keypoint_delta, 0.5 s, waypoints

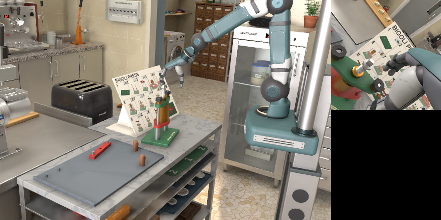R 54 409 1551, 2 100 7, -94 0 34, 72, tips 15 5 125, 23 92 125, 6 92 125. Base. Camera 670, 2 33 94, 100 -6 0

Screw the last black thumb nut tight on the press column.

R488511489477493572525493521t500512500i500487500m500486500 B500500500
